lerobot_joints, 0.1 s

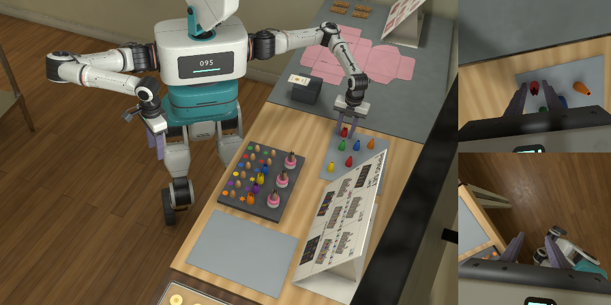R joints 124 52 -109 118 -68 88 132, 381 -220 175, 0 0 -100, -94 -34 0, 57. L joints 105 108 -111 109 83 -85 -36, 277 548 16, 0 0 -100, 62 78 0, 42. Torso joints 295. Base. Camera 1446 -227 1223, -68 17 -71, 22 98 2
{"right_j1.pos": 123.9, "right_j2.pos": 52.3, "right_j3.pos": -109.4, "right_j4.pos": 118.0, "right_j5.pos": -68.4, "right_j6.pos": 88.2, "right_j7.pos": 132.1, "right_grip.pos": 45, "left_j1.pos": 105.3, "left_j2.pos": 107.8, "left_j3.pos": -111.3, "left_j4.pos": 109.2, "left_j5.pos": 83.4, "left_j6.pos": -85.2, "left_j7.pos": -35.9, "left_grip.pos": 33, "t1.pos": 294.6, "forward.pos": 0.0, "left.pos": 0.0, "turn_left.pos": 0.0}

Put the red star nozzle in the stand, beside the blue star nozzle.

{"right_j1.pos": 123.9, "right_j2.pos": 52.3, "right_j3.pos": -109.4, "right_j4.pos": 117.9, "right_j5.pos": -68.4, "right_j6.pos": 88.2, "right_j7.pos": 132.1, "right_grip.pos": 45, "left_j1.pos": 105.3, "left_j2.pos": 107.8, "left_j3.pos": -111.5, "left_j4.pos": 109.3, "left_j5.pos": 83.3, "left_j6.pos": -85.0, "left_j7.pos": -35.8, "left_grip.pos": 0, "t1.pos": 294.5, "forward.pos": -0.2, "left.pos": 0.0, "turn_left.pos": 0.0}
